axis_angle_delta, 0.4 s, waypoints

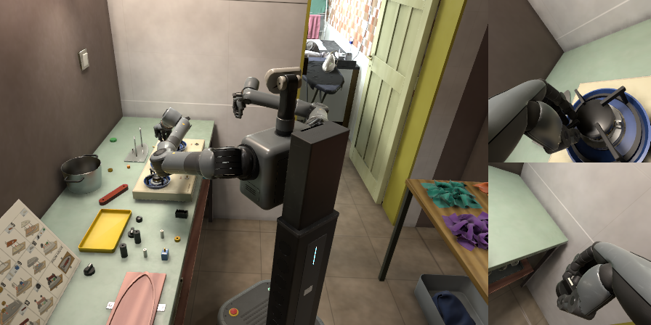R 677 -285 1013, 3 -1 -100, 97 -26 3, 25, tips 16 25 124, 25 65 124, 6 67 124, -14 43 56. L 764 114 926, 10 -5 -99, -99 -6 -10, 14, tips 16 -32 123, 25 -62 124, 6 -63 124, -13 -42 60. Base. Camera -755 842 1762, 67 -55 -50, -62 -79 4

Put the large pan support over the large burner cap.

right position: -0.3 1.1 -0.3; gripper: 1.0; thumb: 0.3 2.9 -0.9; index: -0.1 -1.4 -0.5; middle: 0.0 -1.5 -0.6; ring: 0.0 0.0 0.0
left position: 0.0 -0.1 1.3; gripper: 1.7; thumb: 0.0 0.2 0.0; index: 0.1 -0.1 0.0; middle: 0.0 -0.1 0.0; ring: 0.0 0.2 0.6
base: 0.0 0.0 0.0
